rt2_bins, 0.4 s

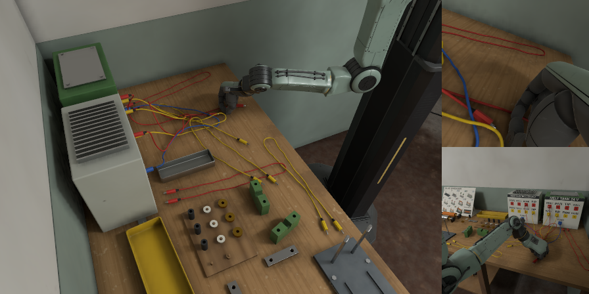R 502 -117 -1, 29 5 -96, 16 -99 0, 0, tips 22 47 128, 25 61 130, 8 53 82, -13 50 73. Base. Camera 647 813 827, -10 -66 -74, -99 15 -1

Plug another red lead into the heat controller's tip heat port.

0 129 137 131 129 127 117 243 128 118 130 126 140 130 128 127 132 128 127 132 128 128 128
